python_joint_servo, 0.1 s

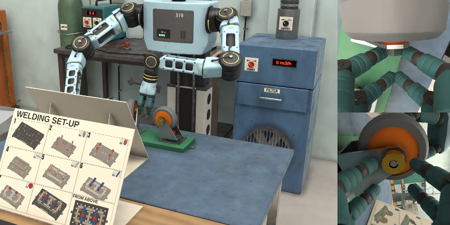R joints 54 39 -102 58 1 79 53, 423 -106 903, -19 98 -2, 12 4 99, 36, tips 18 -26 131, 19 26 131, -19 26 131, -19 -26 131. L joints 55 24 -80 108 -122 85 -85, 377 -11 906, 4 -17 -99, -97 -25 0, 13, tips 19 15 131, 19 -14 130, -19 -4 130, -19 7 130. Torso joints 770. Base. Camera 1913 783 1495, -86 -38 -33, -41 91 1
right.servo_j([0.951, 0.687, -1.779, 1.014, 0.013, 1.381, 0.924])
right.gripper.move(0.036)
right.move_thumb(0.018, -0.026, 0.131)
right.move_index(0.019, 0.026, 0.131)
right.move_middle(-0.019, 0.026, 0.131)
right.move_ring(-0.019, -0.026, 0.131)
left.servo_j([0.967, 0.417, -1.393, 1.886, -2.133, 1.481, -1.490])
left.gripper.move(0.013)
left.move_thumb(0.019, 0.015, 0.131)
left.move_index(0.019, -0.014, 0.130)
left.move_middle(-0.019, -0.004, 0.130)
left.move_ring(-0.019, 0.007, 0.130)
torso.move(0.770)
base.move(0.000, 0.000, 0.000)

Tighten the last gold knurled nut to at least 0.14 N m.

right.servo_j([0.880, 0.689, -1.648, 1.003, -0.047, 1.433, 0.320])
left.servo_j([0.967, 0.415, -1.393, 1.884, -2.133, 1.481, -1.490])
left.gripper.move(0.000)
left.move_thumb(0.018, 0.004, 0.127)
left.move_index(0.021, 0.004, 0.122)
left.move_middle(-0.019, 0.012, 0.121)
left.move_ring(-0.019, -0.009, 0.122)
